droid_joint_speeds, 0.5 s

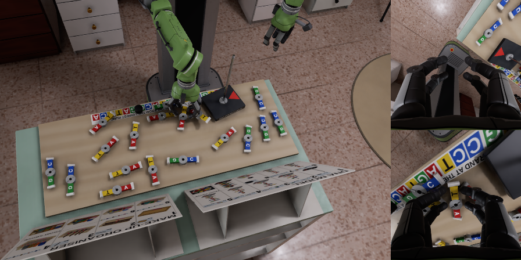R joints -7 -10 22 82 142 111 89, 440 -161 35, 6 -2 -100, 48 88 1, 25, tips 19 -24 146, 18 17 143, -18 26 147, -18 -26 147. L joints 2 -53 73 88 124 145 -114, 330 200 190, -4 -3 -100, 57 -82 0, 32, tips 18 24 146, 18 -24 146, -18 -24 146, -18 24 146. Torso joints 835. Base. Camera 1078 -366 1063, -46 19 -87, 27 96 6

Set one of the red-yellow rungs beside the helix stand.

[0.00, -0.06, 0.11, 0.09, -0.11, 0.20, -0.11, 0.67, 0.000, 0.000, 0.000, 0.000, -0.011, -0.001, 0.000, -0.007, 0.000, 0.000, 0.007, 0.000, 0.00, -0.01, 0.00, 0.01, 0.00, 0.00, 0.00, 0.75, 0.000, 0.000, 0.000, 0.000, 0.000, 0.000, 0.000, 0.000, 0.000, 0.000, 0.000, 0.000, 0.001, 0.000, 0.000, 0.000]
